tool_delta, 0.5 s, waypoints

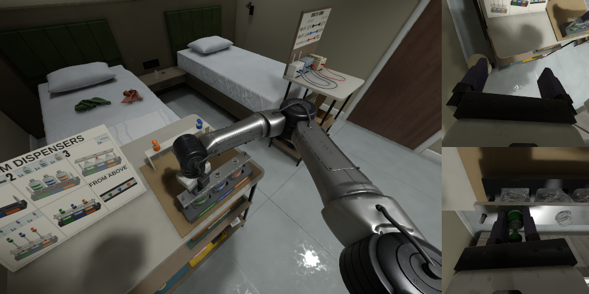R -79 486 269, 0 100 0, 63 0 78, 28. L -394 295 -266, -15 63 76, 97 -7 25, 94. Base. Head -49 47. Camera 622, 0 74 68, 100 0 0

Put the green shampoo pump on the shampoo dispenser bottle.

R499499501500500635473 L500500500 B500500500
